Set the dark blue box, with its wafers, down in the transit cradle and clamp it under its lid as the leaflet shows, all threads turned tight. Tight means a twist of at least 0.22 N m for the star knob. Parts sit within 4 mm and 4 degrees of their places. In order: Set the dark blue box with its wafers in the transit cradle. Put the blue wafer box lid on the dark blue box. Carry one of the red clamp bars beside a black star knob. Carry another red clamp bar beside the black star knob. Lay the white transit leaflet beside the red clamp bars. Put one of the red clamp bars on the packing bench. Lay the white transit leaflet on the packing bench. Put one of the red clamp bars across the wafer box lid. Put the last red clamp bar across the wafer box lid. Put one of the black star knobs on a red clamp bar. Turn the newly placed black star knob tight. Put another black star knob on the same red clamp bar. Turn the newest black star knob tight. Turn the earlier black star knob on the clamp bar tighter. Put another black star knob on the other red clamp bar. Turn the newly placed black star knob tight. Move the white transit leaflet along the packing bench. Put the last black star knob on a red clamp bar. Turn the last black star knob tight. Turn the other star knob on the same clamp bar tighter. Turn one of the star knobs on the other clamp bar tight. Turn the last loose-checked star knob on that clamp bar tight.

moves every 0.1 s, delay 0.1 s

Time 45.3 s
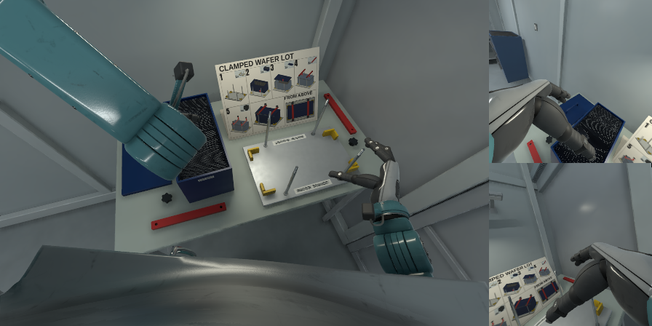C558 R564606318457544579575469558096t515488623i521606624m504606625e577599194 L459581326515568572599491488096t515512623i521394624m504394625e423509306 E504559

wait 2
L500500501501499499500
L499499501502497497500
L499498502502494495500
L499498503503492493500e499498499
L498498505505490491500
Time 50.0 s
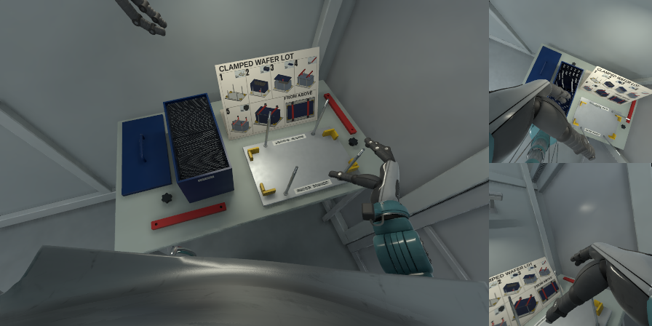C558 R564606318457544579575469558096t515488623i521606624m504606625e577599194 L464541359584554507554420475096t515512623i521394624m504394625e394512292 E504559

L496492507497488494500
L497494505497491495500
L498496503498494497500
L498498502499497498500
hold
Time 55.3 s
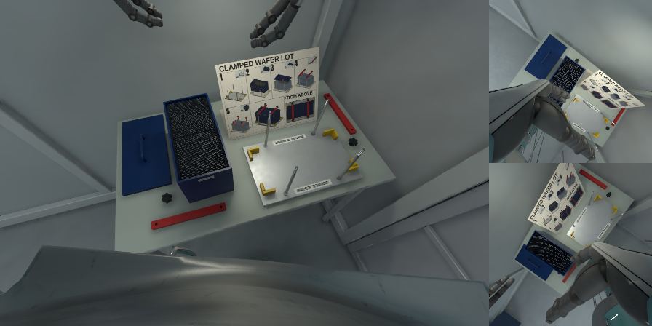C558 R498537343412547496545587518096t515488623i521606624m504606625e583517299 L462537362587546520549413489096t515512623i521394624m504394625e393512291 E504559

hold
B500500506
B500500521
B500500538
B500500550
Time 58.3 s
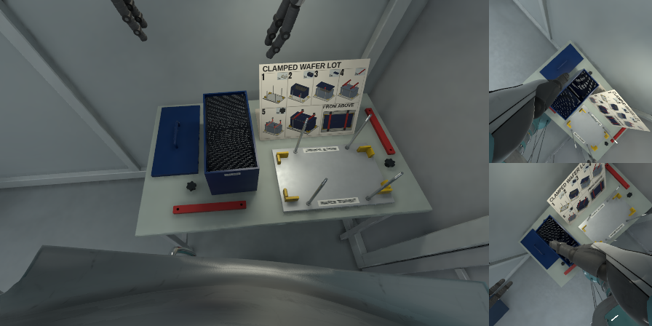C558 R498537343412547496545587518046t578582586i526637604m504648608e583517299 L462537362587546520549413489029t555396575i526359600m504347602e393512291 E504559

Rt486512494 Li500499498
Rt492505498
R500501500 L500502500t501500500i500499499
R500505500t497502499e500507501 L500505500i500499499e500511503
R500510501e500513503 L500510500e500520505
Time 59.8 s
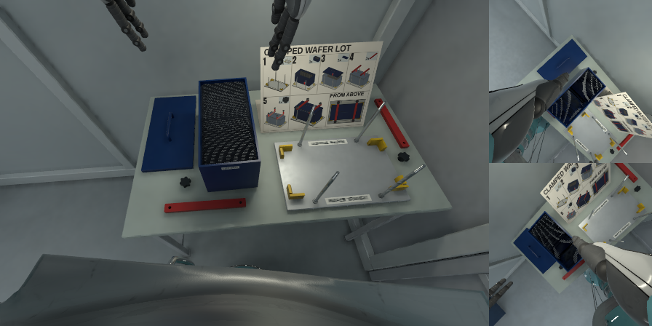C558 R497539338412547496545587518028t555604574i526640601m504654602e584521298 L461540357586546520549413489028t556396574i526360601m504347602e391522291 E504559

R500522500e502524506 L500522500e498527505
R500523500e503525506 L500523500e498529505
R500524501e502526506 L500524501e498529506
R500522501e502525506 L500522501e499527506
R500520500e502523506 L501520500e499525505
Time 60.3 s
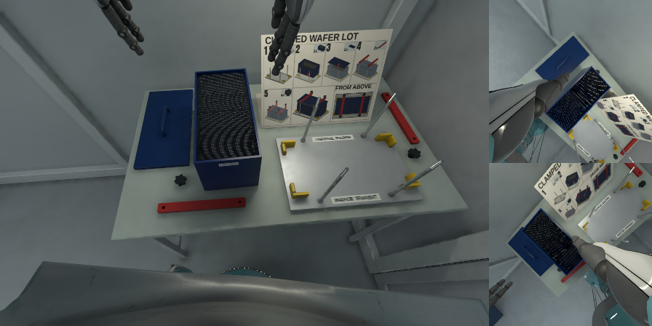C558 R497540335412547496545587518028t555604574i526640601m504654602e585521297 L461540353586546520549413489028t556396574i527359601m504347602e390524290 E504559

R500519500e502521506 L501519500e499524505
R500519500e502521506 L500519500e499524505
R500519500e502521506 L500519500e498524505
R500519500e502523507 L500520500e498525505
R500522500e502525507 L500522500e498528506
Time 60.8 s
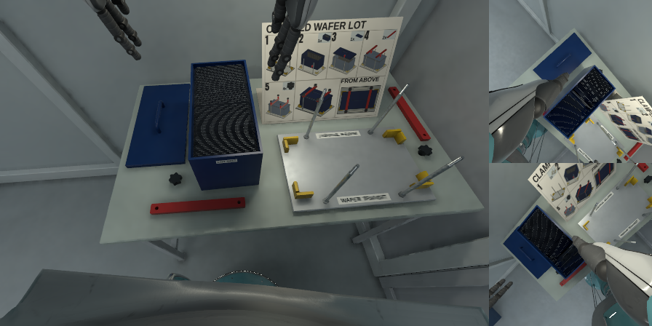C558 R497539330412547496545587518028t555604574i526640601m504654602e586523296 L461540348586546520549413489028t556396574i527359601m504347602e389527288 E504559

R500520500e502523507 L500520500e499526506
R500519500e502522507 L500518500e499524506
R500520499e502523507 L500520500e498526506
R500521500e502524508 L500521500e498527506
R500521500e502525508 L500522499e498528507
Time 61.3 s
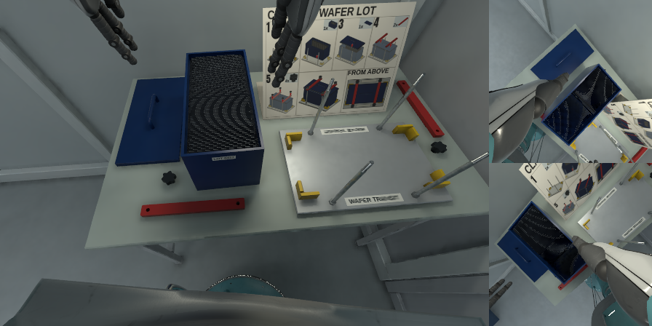C558 R497539325412547496545587518028t555604574i526640601m504654602e586523295 L461539344586546520549413489028t556396574i527359601m504347602e388528286 E504559

R500520499e501525509 L500520499e499528507
R500518499e501523509 L500517499e500527508
R499513499i501503496e500519508 L500513499e501523508
R499508499501500500500e499513506 L500508499e501517506
R500503498e500506503 L500503499501500500500e501510503
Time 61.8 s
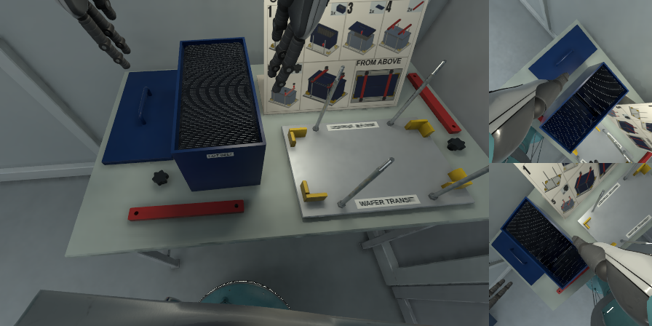C559 R496536319412547496545587518028t555604574i526640601m504654602e586524293 L460536337586546520549413489028t556396574i527359601m504347602e387532284 E504559

L501500499
R500500500i500503496 Li500497496
hold
hold
E500499
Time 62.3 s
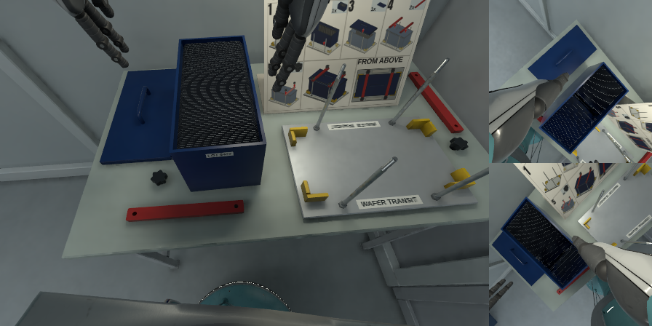C558 R496535318412547496545587518028t555604574i526640601m504654602e586524293 L460536337586546520549413489029t556396574i526359601m504347602e387532285 E504559

R500501500 E497486
E492460
E487433
E485419
E486426
E491452
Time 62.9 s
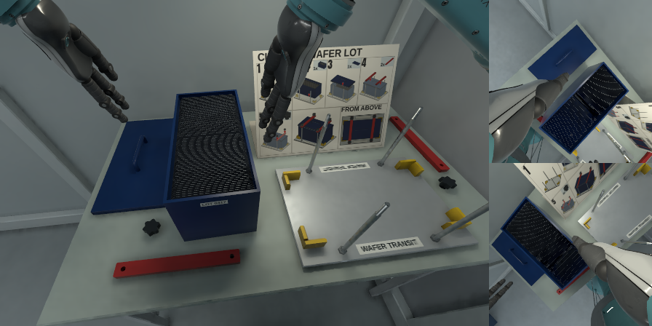C543 R492541314412547491544587521028t555604574i526640601m504654602e583530294 L455541331585546525549413491029t556396574i526359601m504347602e385538275 E501543

hold
hold
hold
hold
hold
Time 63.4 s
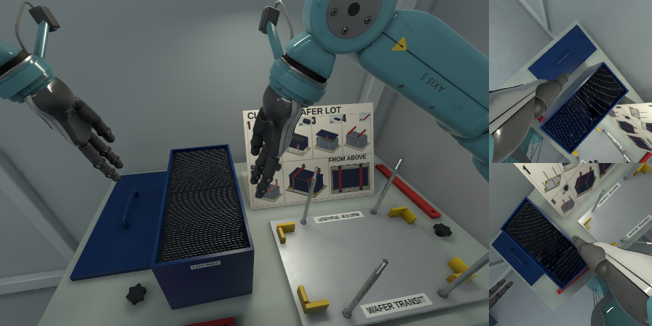C536 R490544312412547489544587522028t555604574i526640601m504654602e582533294 L452544328585546527550413492029t556396574i526359600m504347602e384541271 E500536

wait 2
Le496491495
Le493483491
Le492478488
Le493478488
Le495480490
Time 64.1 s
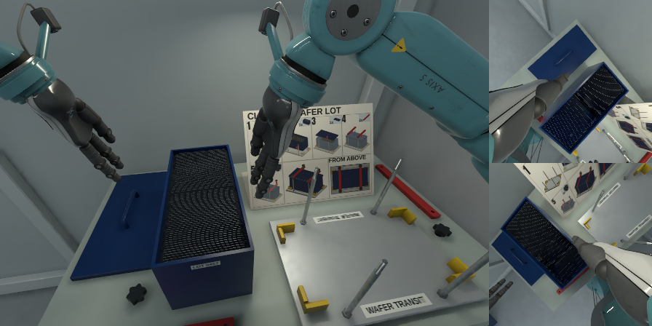C536 R490544312412547489544587522028t555604574i526641601m504654602e582533295 L453545329585546527550413492029t556396574i526359600m504347602e381535268 E500536

Le496483491
Le497482491
Re499499500 Le498480490
Le499481490
Le500481491
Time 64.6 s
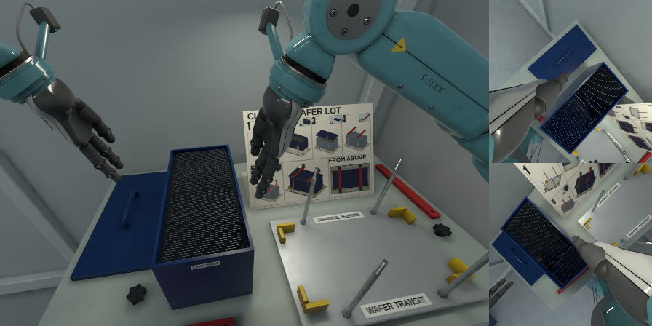C536 R490544312412547489544587522028t555604574i526641601m504654602e582533295 L453544328585546527549413492029t556396574i526359600m504347602e380525263 E500536

Le501482492
hold
hold
hold
Re501496499
Re506487496
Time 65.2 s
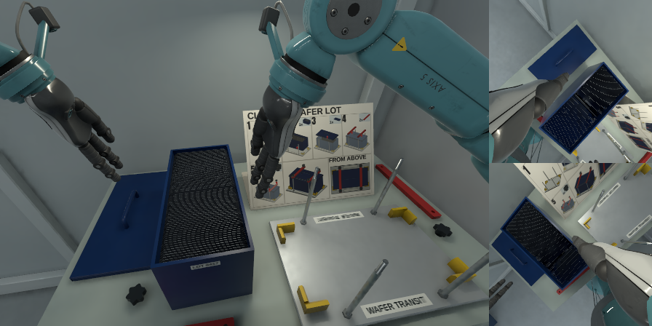C536 R490544312412547489544587522029t555604574i526641601m504654602e582533294 L452544328585546527549413492029t556396574i526359600m504347602e380518259 E500536

Re508480494
Re510477492
Re507480493
hold
hold
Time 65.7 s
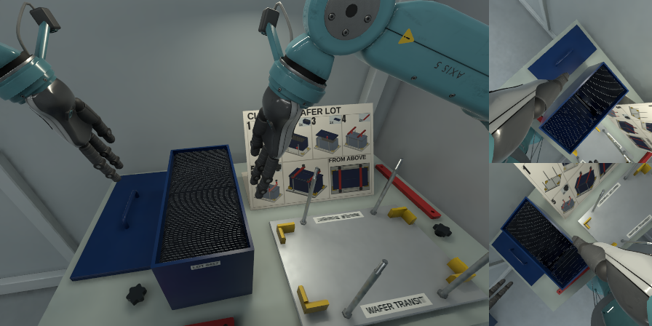C536 R490544312412547490544587522029t555604574i526641601m504654602e585523291 L452545328585546527550413492029t556396574i526359600m504347602e380518260 E500536

hold
R499504507 L504503500
R497507515 L509507500
R495511523 L513511501
R494513528 L515513501
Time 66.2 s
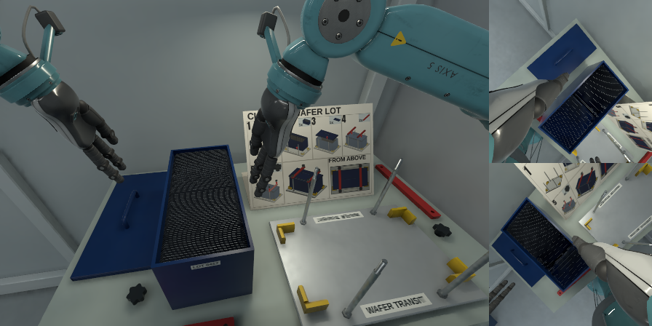C536 R489546317412547489544587522029t555604574i526641600m504654602e583525293 L455546329585546527550414492029t556396574i526359600m504347602e381519261 E500536

R494514532501500500500 L518514501
R494515533 L519515501501501500500
R494518528501500500500 L516517502
R495520521 L512519502
R497518513 L506518502
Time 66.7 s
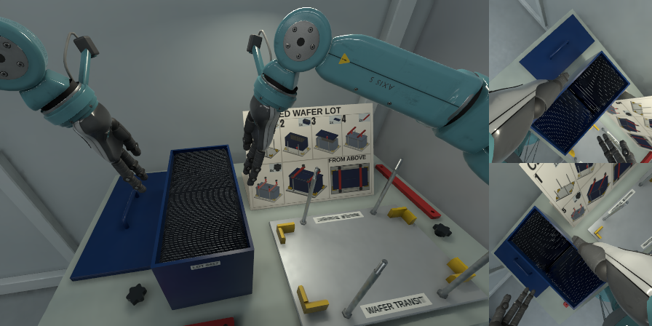C536 R485555332412547489544587522029t555604574i526641600m504654602e576530296 L464555329585546526550414491029t556396574i526359600m504347602e384520266 E500536

R498515506 L502515502
R499508502 L500509501
R500503500
hold
hold
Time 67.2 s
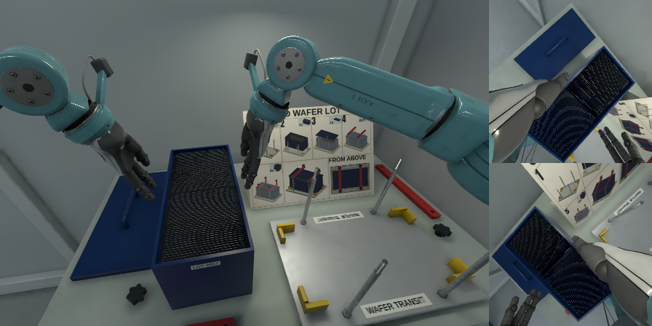C536 R485560334412547489544587523029t555604574i526641600m504654602e575533296 L465560330585546526549414491029t556396574i526359600m504347602e384522267 E500536

R499509501 L501509501
R497519502 L501519503
R496528504e500511501 L502528504e501507504
R496532505 L501533505e501508504
R498536505 L501536505
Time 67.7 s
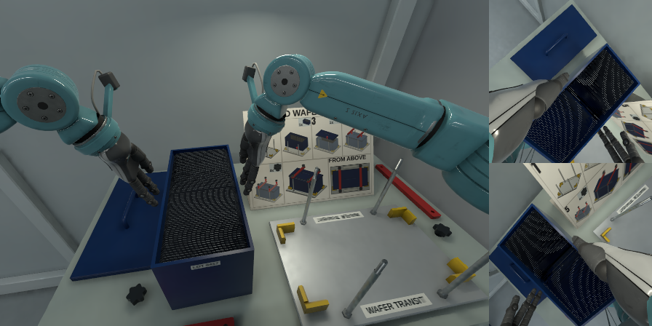C536 R484568335412547489544587523029t555604574i526641600m504654602e575537296 L465568331585546526549414491029t556396574i526359600m504347602e384525268 E500536

R498537505 L500537506
R498537505 L500537506
R498537505 L500537505
R498536505 L500536505
R498534504 L500534505e505511507
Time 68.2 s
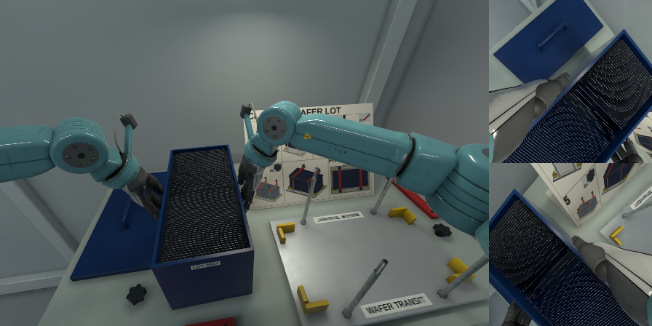C536 R483586338412547489544587523029t555604574i526641600m504654602e574545297 L466586334585546526549413491029t556396574i526359600m504347602e385531271 E500536

R498527503 L500527504
R498519503 L501519503
R495511501 L504510502
R492504499i500502496 L507504502
R490500497 L509500502i500501500
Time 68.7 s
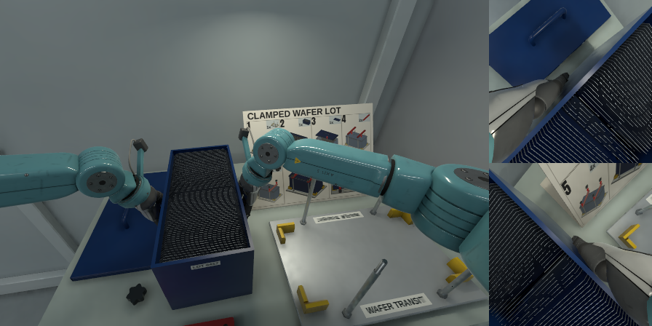C536 R481599340412547490544587523029t555604574i526642599m504654602e571552297 L467599336585546526549414491029t556396574i526358599m504347602e387536275 E500536

R488500497500499501500i501502496 L509499502t499499500i501499498
R487500496i501502496 L510499501
R486500495i501501496 L511499501i501498498
R486500495t500500501m501501498 L511500501i501499498
L511500500t499500501i502499498
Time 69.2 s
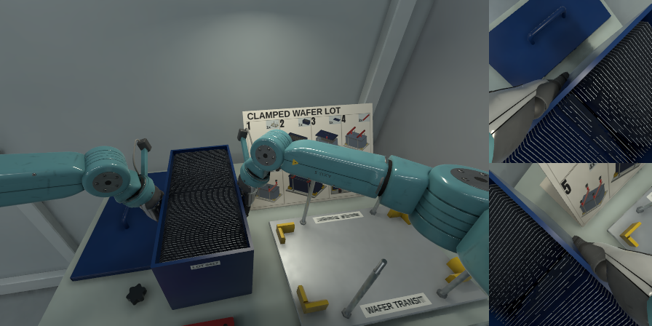C536 R480599340412547492544587522030t555604574i526644596m504654601e571552297 L467599337584547528550414492030t557396574i526357597m504346602e388536275 E500536

Ri501500500m501500500 Li502500498
Rt500499501i500499503m500499502 L511500500500502500500i502499498m501501501
Lt500501501i502500498
Ri499499502 Li502499497
R486501494m500497503 L513500500t498500502i502499496
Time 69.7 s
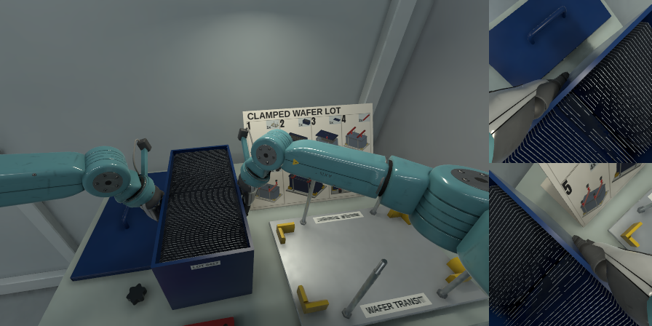C536 R480599340412546492543587522030t555604574i527644596m505655601e571552297 L467599337584546528550414493030t556396574i527356597m504346602e388536275 E500536

R485500494t500500501m500496504 L514500501i501499496
R484500494t501499501m499497502 L515499501i500498495
Rm499499500 L516499501i499500501
R484498493m500499501 L516497500i499500502m501502502
R484496493m500498502 L516495500
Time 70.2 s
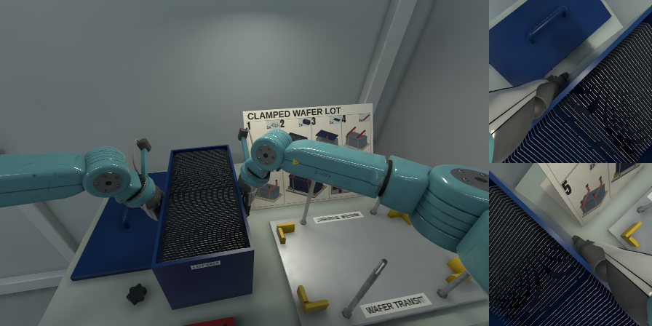C536 R480599341412546492544587522029t555604574i527644596m504654601e571552297 L468599337584546529549413493031t556396574i528354593m504346601e388536275 E500536

R484492493t500499502i500499502m500498502 L515492500i499502502
R484489493t502499502 L515489500
R484485493t501499502 L516486500
R484482493t502498501i500499501 L516482500i500501502m501503503
R484482493t500499501i500498502m500498503 L515481501m501503504
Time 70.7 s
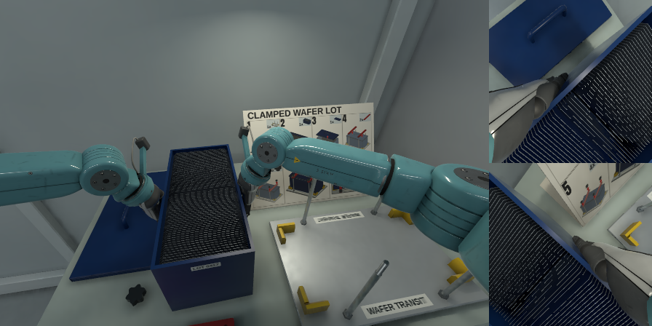C536 R480596340411545492543588520030t554605574i526645596m504654600e572551296 L468597336585545529548413494030t554395574i527356595m505345600e388535274 E500536

R483485493t503498501 L515484501t501502502m500504504
R484489492t505497502i500499501 L515488501i500502503m500504505
R484491492i499498503 Lt502503502i500502502
Rt506497502i499497503m498497504 L515491500t504503502i500501501
Ri499496504m498496505 Lt504503502i499502502
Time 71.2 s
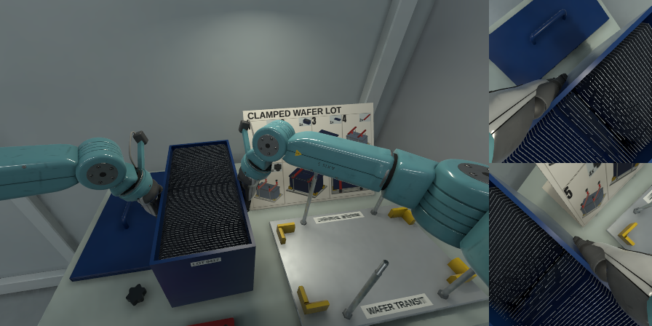C536 R480594340411545491543588520030t553605574i527645595m505655600e572550296 L468594337585545529548413494030t551395574i527355596m506345600e387535274 E500536

Rt506496502 Lt506503502m499504505
Rm498496505 Lt506503502i498502503m498505505
Rm498496505 Lt507503502i498501501
Rt506497501 L515491501i499502502
Rt505497501m497495506 Lt507504502i499501500m499504505
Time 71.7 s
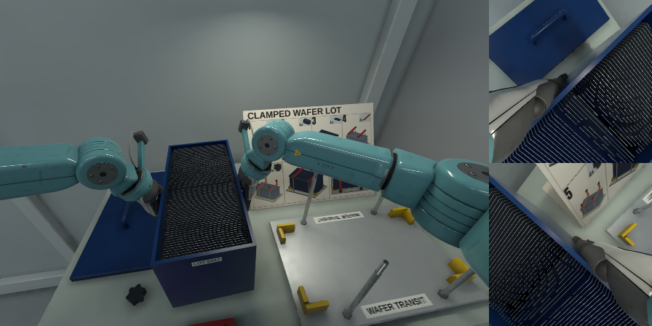C536 R480594340411546492543588520030t554604575i528644596m505655600e571550296 L468594337584545529549413494029t553395575i526356597m504347602e387534274 E500536

Ri498497504 Lt505503502i500501500
Rt505497501 Lt506504502i500502501
Rt504498501i498496504m497494506 Li500503502
Rt505498501m496493507 Li500501501m499504504
Ri498496504m496494506 Lt506504502i500502502m499505505
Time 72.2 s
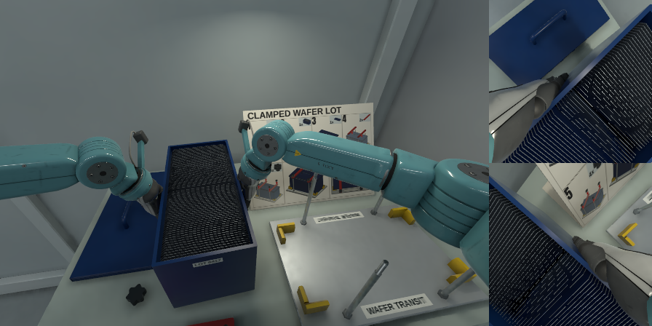C536 R480594340411546492543588521030t554604575i527644596m505655601e571550296 L468594337585545529549413494030t554396574i526357596m504346602e388534274 E500536

Rt506497501 Lt508504502i501500500m499504504
Ri499496505 Lt507504501m499505505
Rt505497501i500496505
Lt507504502i500500501m499505506
Rm498494506 Lt504503502
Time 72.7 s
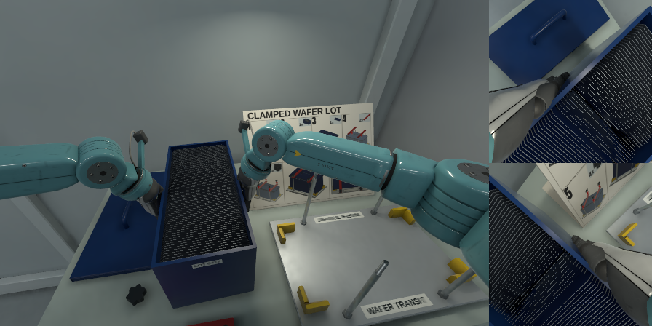C536 R480594340411546492543588521030t556604574i526644596m504654601e571550296 L468594337585545529548413494031t557396574i527356595m504346601e388534274 E500536

L515491500t506504502i500501502
R483488492 L515488500t505504502i500504504
R484485492m498494507 L515485501i500504505m500505505
R484482492 L515483501m500505505
R484481492t504497501m499493507 L515481501t503503503i499504505m500505505e510487507
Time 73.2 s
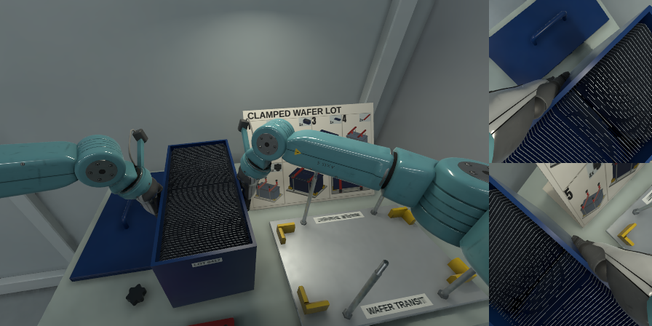C536 R480592340412546492544588521030t556604574i527644597m504654601e571549296 L468592337584545528549413494031t558397574i527356596m504346602e388534274 E500536

R483479492 L515479500
R484477492t503498501 L515476500m500505505
R484475492m498493507 L516474500t503503502
R484473492t501499500m498492508 L516473501t502503501i499503504m500505505
R483470492m498492508 L515471500m500505506
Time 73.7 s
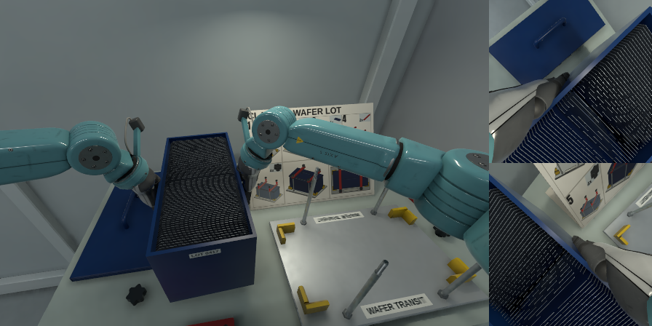C536 R481585340412546492544588520030t555604574i527644597m504654601e571545297 L468585337584546529549413494030t556396575i527357597m504347602e387530273 E500536

R483469491t501499500m499492509 L515469500t502503501
R483467491t501499501 L515467500t504503501i498505505
R484466492 L516466500t505504502i498504503
R483465492t501500501m499492508 L516466499t505503502i498505505
R483466491t501500501 L516466498i498503503e511482505
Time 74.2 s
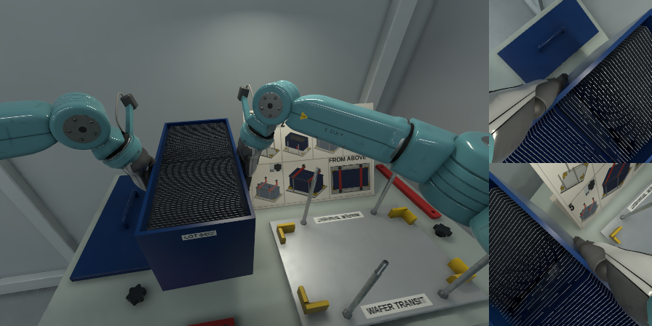C536 R481573340412546492544588520029t552605574i526644597m504654602e570538297 L468573337584545529549413494031t553397574i528357597m505346602e387526272 E500536

R484466489t499500500i500495504 L516466498t505502501m499506506e512480505
R484466488t498500500 L516465497e512483505
R484465488m501492508 L516465496i497503504m498506506e511485504
R484466487t501499501 L515466494m498507507e512483504
R484467485501499499500t501499501i501497504m501492508 L515468494501507502500i497504504e511485504
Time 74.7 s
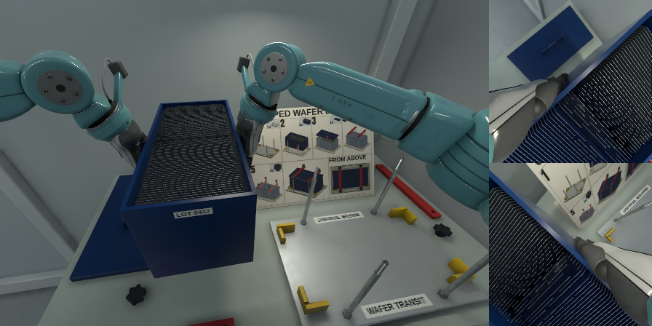C536 R481560340412546492544588520027t549606574i526643597m503653602e569533297 L468560336584545529549413494031t554397574i527356596m505346601e388521271 E500536

R484467483502502499500 L516468493501510502500t505502501i498503503
R485469481502505499500 L516468492501513501500i498503503
R485472481502506499500i500495506m501492509 L516471492501514501500i498504504m499507507
R485475482501507499500i500495505 L516475493501515501500t505502501
R485477483501507499500 L516478492501515502500t503501501m499507508
